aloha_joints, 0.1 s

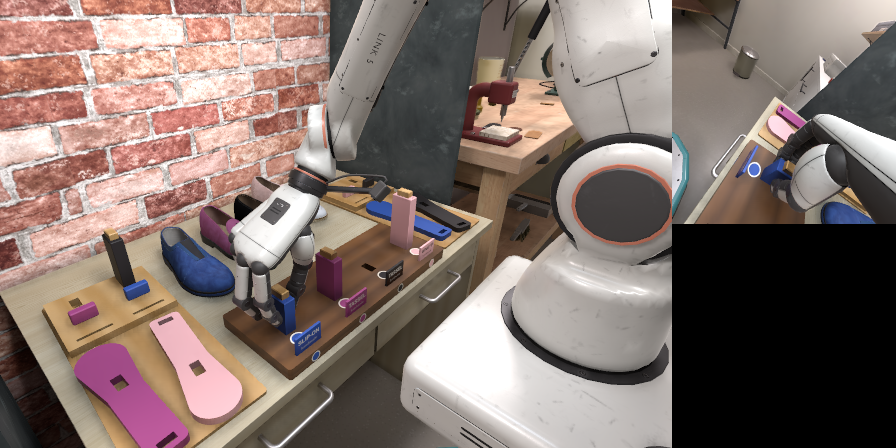R joints -2 19 133 49 49 -153, 439 146 67, 5 0 -100, 4 100 0, 17, tips 21 45 177, 33 83 179, 9 84 177, -14 61 79, -31 60 72. Torso joints 508. Base. Camera 28 453 495, 60 -64 -48, -73 -68 0
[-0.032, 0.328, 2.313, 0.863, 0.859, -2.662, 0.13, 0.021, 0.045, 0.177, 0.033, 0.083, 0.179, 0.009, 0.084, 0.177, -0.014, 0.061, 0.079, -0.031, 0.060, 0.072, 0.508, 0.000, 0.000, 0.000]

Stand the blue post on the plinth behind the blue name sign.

[-0.033, 0.332, 2.313, 0.865, 0.854, -2.663, 0.14, 0.021, 0.045, 0.177, 0.033, 0.084, 0.179, 0.008, 0.085, 0.177, -0.015, 0.060, 0.079, -0.031, 0.060, 0.072, 0.508, 0.000, 0.000, 0.000]
